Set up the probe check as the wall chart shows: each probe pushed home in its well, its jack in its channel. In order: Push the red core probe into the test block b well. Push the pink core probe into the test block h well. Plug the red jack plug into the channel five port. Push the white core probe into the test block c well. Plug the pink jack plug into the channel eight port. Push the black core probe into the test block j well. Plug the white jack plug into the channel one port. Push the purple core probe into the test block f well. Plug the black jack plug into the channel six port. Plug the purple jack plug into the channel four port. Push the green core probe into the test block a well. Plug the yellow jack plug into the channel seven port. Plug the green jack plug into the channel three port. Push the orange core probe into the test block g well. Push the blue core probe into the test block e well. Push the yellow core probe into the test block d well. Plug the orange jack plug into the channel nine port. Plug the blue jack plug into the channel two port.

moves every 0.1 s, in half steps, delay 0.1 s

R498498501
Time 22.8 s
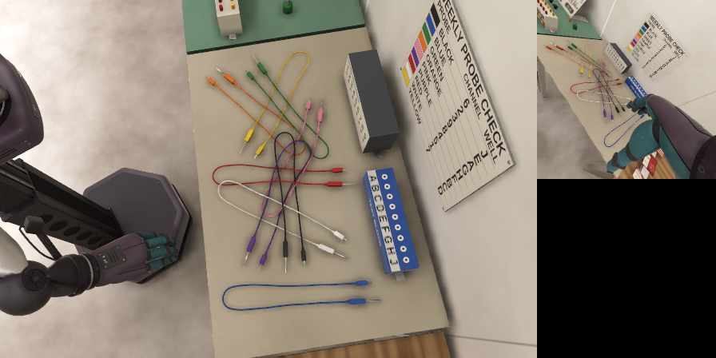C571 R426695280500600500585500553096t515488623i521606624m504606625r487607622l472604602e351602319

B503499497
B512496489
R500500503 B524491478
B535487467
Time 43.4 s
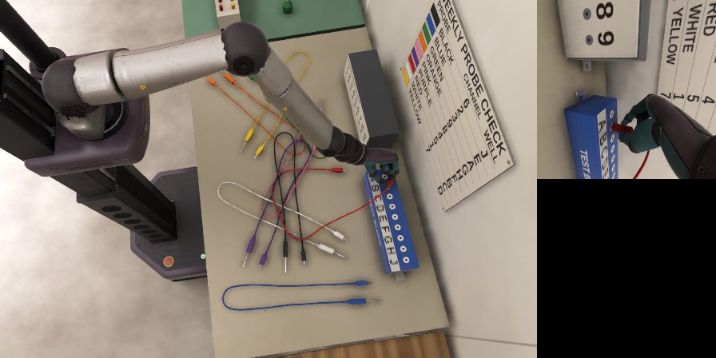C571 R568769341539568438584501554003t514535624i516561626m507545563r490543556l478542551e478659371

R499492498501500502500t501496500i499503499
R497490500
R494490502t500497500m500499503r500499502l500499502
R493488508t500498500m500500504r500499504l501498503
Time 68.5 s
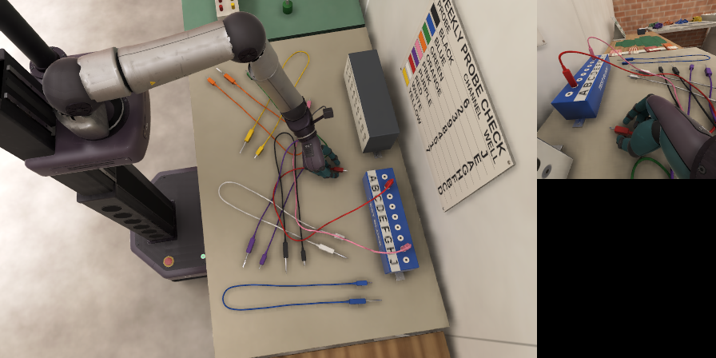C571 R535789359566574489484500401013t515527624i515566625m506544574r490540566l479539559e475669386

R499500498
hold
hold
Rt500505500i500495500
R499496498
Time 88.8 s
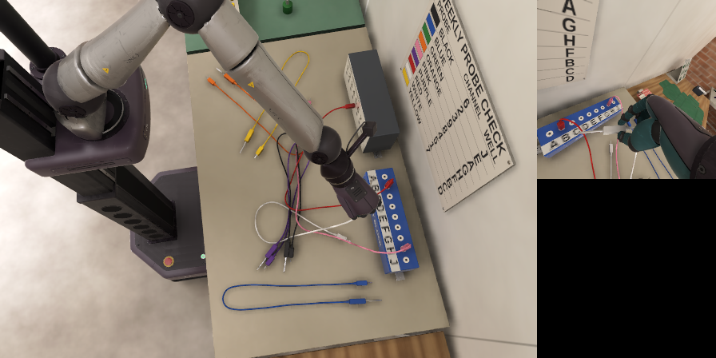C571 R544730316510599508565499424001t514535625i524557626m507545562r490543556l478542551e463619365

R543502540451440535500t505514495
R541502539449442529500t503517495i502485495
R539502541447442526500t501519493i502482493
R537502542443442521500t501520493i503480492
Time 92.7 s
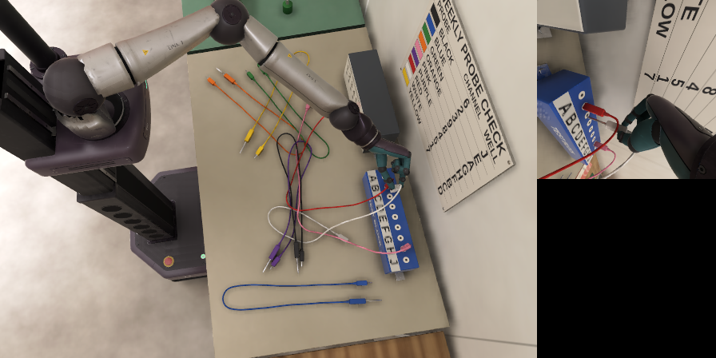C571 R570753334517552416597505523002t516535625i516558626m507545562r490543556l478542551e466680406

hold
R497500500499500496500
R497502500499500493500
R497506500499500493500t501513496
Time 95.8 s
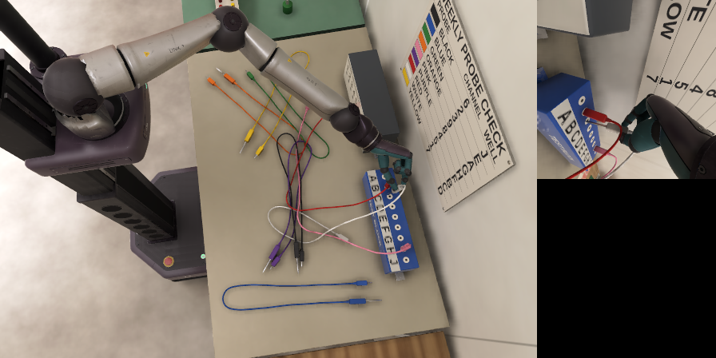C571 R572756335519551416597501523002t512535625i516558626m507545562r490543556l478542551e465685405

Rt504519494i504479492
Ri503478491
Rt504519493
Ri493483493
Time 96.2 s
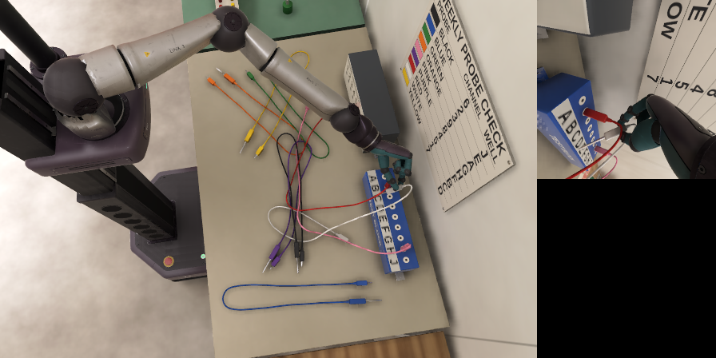C571 R572756334519551416597502523000t510537624i526554626m507545562r490543556l478542551e465685405

hold
Rt508513496i496486494
R497492500t507512497i503485495
R497486500t504513497
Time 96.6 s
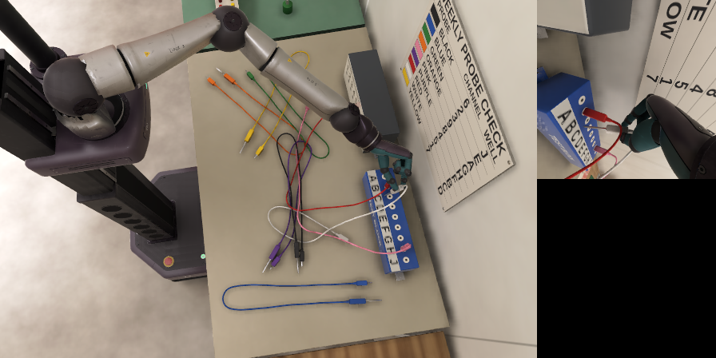C571 R572756334519551416597502523001t511535624i516558627m507545562r490543556l478542551e465685405

R497474500t501513496
R498464497
R498456497
R498454497t501514496i501486495
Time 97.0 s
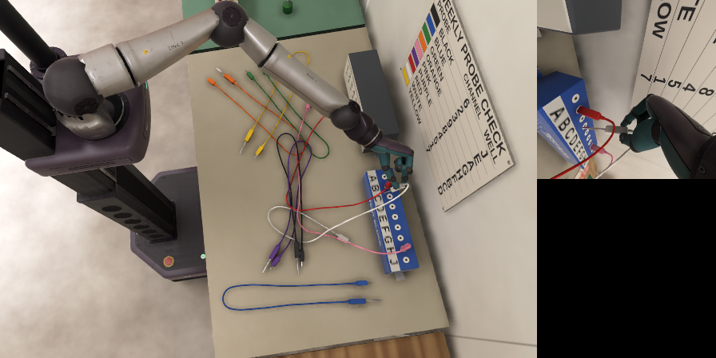C571 R571751334519551416597502523002t510534625i518557627m507545562r490543556l478542551e465681407

R499458498
R498466497
R499478498
hold
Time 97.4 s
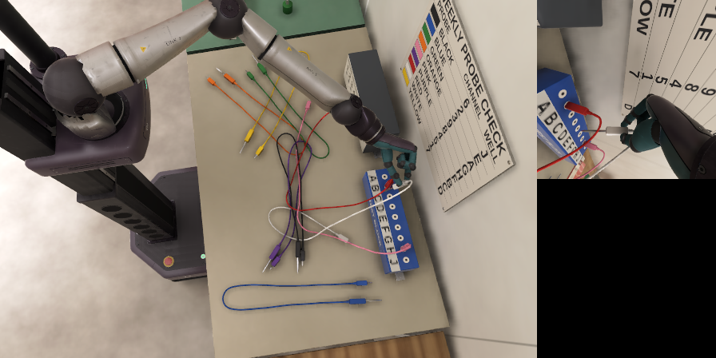C571 R571745334519551416597501523001t509535624i517557627m507545562r490543556l478542551e466675407

hold
hold
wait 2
Re502494496
Re504482492
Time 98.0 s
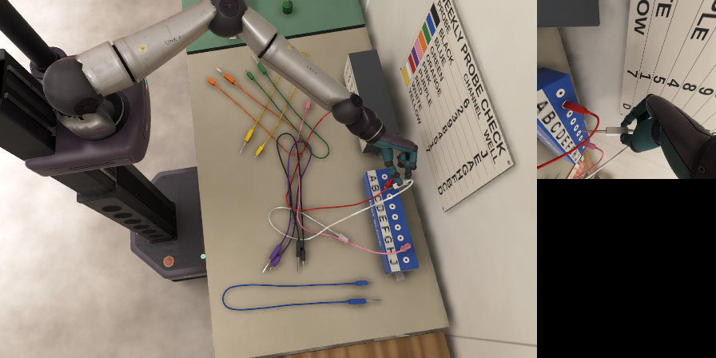C571 R572744334519551416597502523001t509535624i517557627m507545562r490543556l478542551e466675407

Re510480487
Re511474484
Re511474484
hold
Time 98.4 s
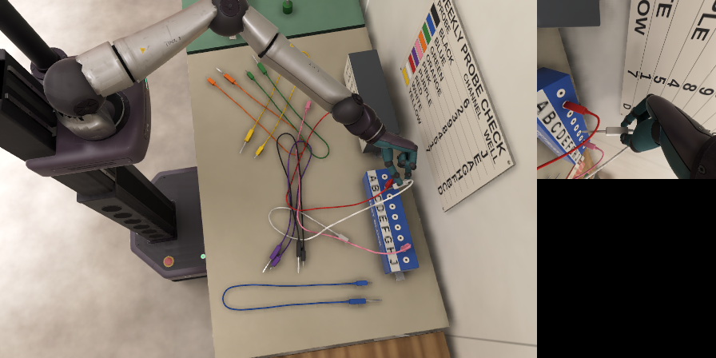C571 R571744334519551416597502523001t509535624i517557627m507545562r490543556l478542551e467671405

hold
hold
hold
hold
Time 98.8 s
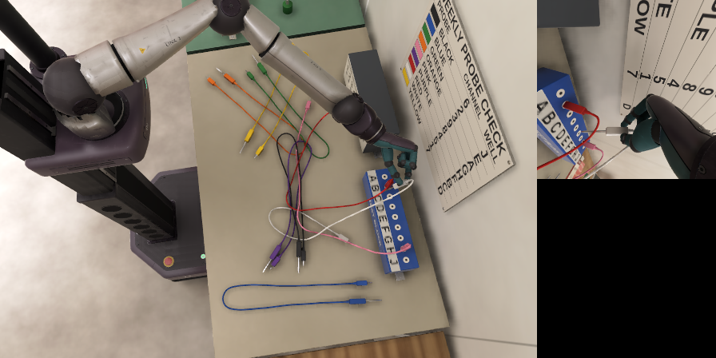C571 R572744335519551416597501523001t509535624i517557627m507545562r490543556l478542551e467670405

R497502500504500495500
R498506501505498491500e502506499
R498510501507498487500
R500512503508498484500
R500514503507500482500e505500491
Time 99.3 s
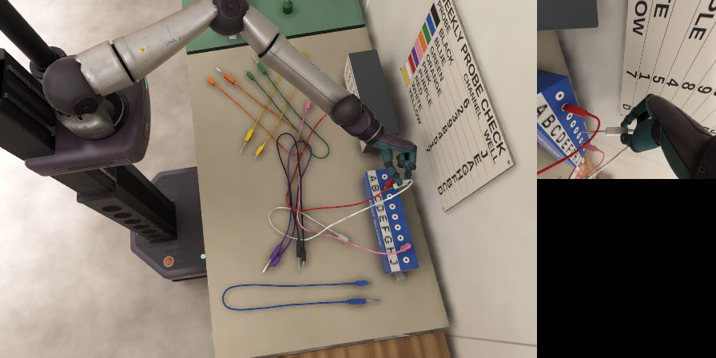C571 R572746335522552418597496524001t508535624i517557627m507545562r490543556l478542551e466675407

R500512503505500484500
R502508503507500482500
R500510503505500481500
R485520497510500470500e522470463
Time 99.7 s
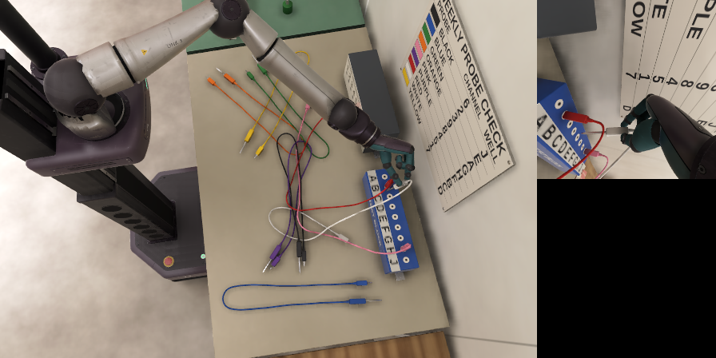C571 R572748335526553419596487523001t508535624i517557627m507545562r490543556l478542551e467674406

R474528492512500463500e525474458
R477526493513498467500e519482465
R486522498e506512488
R493514498
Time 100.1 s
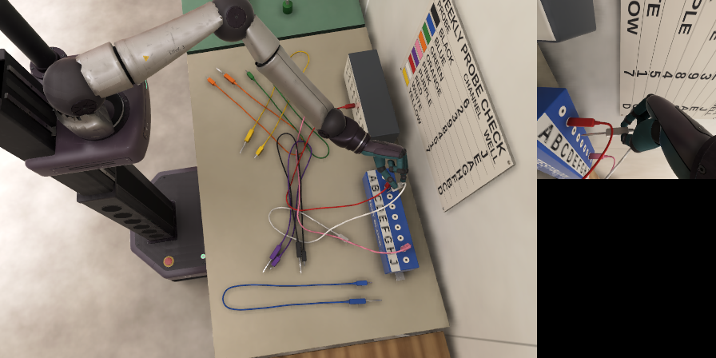C571 R570751335535552422593469521001t508535624i517557627m507545562r490543556l478542551e469672401

hold
hold
hold
R499502498504500495500
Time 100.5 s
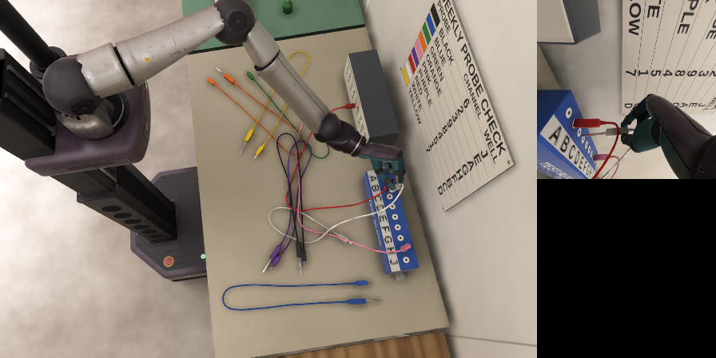C571 R569753335537552423592466521001t508535624i517557627m507545562r490543556l478542551e469673401

R497504500505500491500
R496508498509500488500
R498508497507500487500
R498508494505500491500
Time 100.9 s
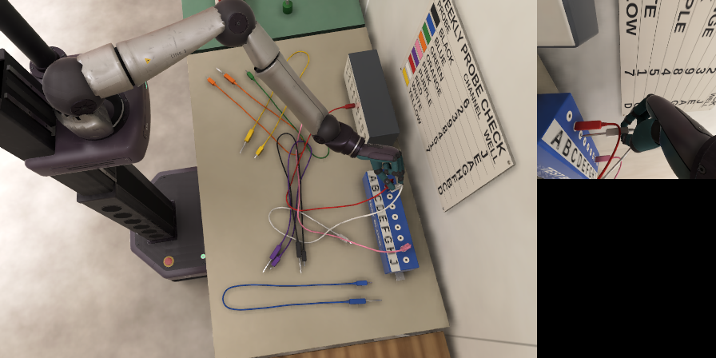C571 R569755335540552425589460520001t507535624i517557626m507545562r490543556l478542551e470675400

R499508496
R499510496t508514496
R498510497
R498508497
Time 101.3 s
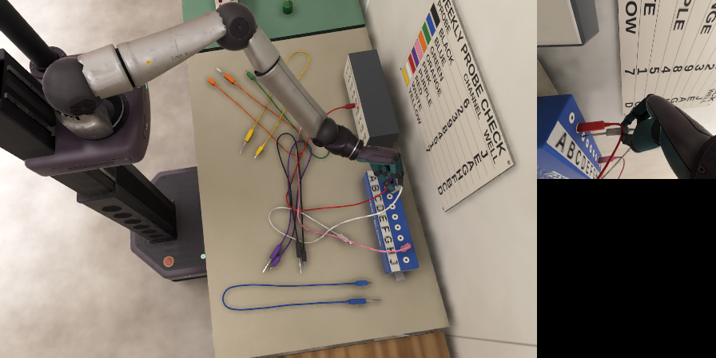C571 R570756334541552425588458520001t508535624i517557627m507545562r490543556l478542551e470676399

Rt508515496i501484494
Rt509517495i502481493
Rt509519494i503479492
Rt510522493i504477491
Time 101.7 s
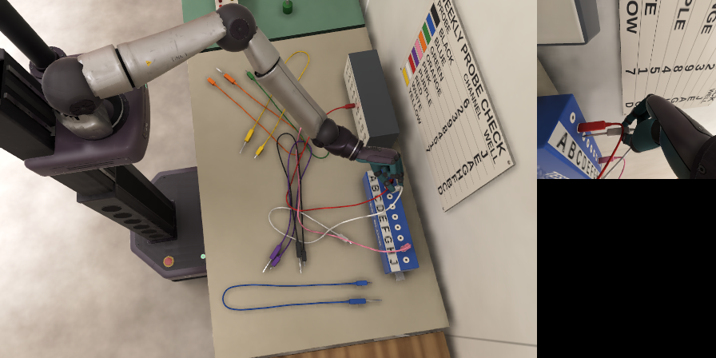C571 R570756334542552425588457520000t507536624i516557627m507545562r490543556l478542551e470677399

Rt510524492i505475489
R496500498t510525491i504474488
R496492498i504473488
R496488498
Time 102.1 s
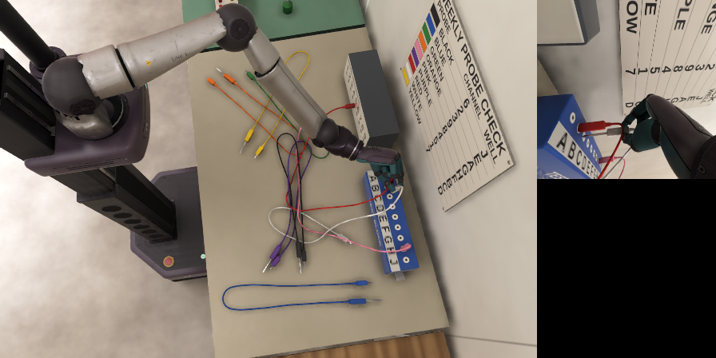C571 R570756334542552425588458520000t507537624i517557627m507545562r490543556l478542551e470677399

R496488501
R496492501t509518494i502480492
R496500501t508513497i501486495
R496506501
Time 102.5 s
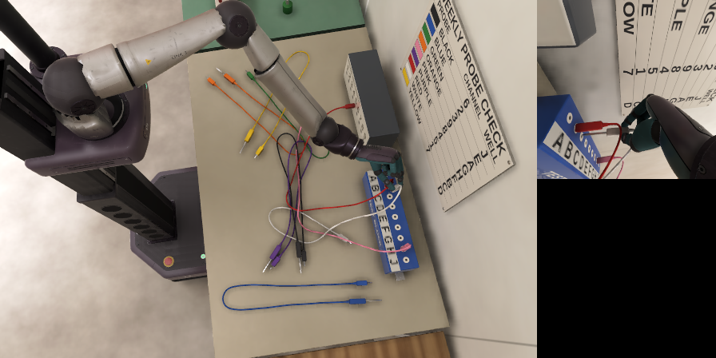C571 R569755335541552425589458520001t508535624i516557626m507545562r490543556l478542551e470675400

R497510500
R497508500t506515496
R499506498
hold
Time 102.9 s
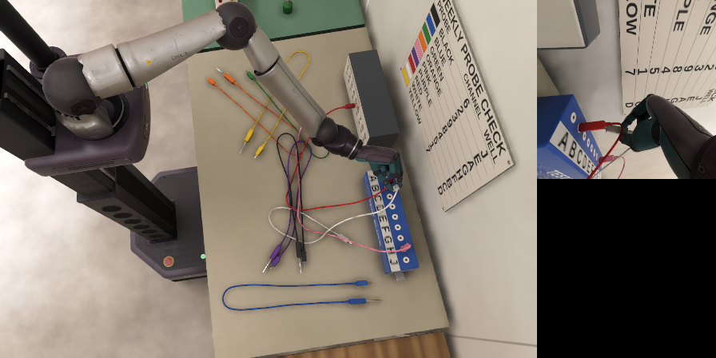C571 R569756335541552425588458520002t510534625i516557626m507545562r490543556l478542551e470676400

Rt506518495i503483494
Rt506520494i503481493
Rt507522493i504479492
Rt507525491i505475490
R497496500t507527490i505473488
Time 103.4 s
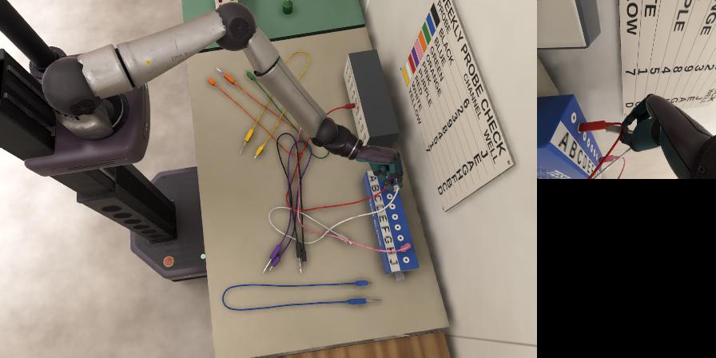C571 R569756335541552425588458520001t510535625i516557627m507545562r490543556l478542551e470677399

R496490498
R497488492i505473488
R493490485t507522492i504478491
R494496482t506515496i502485495
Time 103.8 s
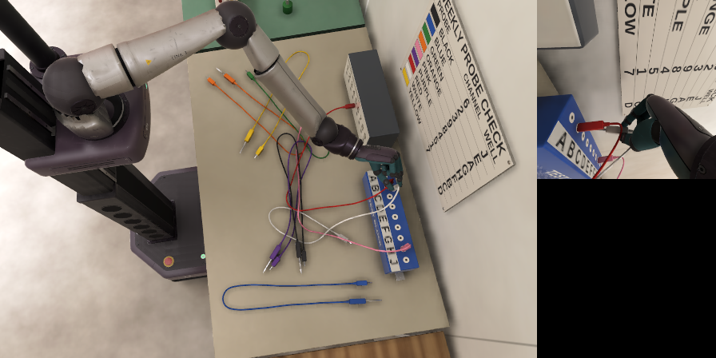C571 R569755334541552425589458520001t510535625i516557626m507545562r490543556l478542551e470675400

R493502485
R498506491
R498510494
R498508497
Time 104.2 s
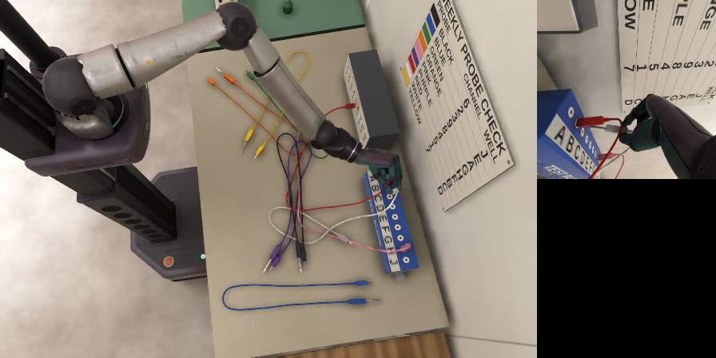C571 R569756333541552425588458520002t511534625i517557627m507545562r490543556l478542551e470676399

R496506498
Rt505517495i502483494
Rt506519493i503480492
Rt506522493i503478491
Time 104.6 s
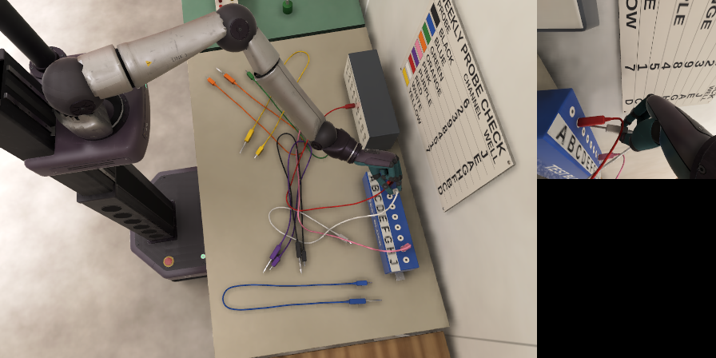C571 R569756332542552425588457520001t511535625i518557627m507545562r490543556l478542551e470677399

Rt506523492i502475490
R497506500t506524491i501472488
R497494500t507526490i503472487
R498484497
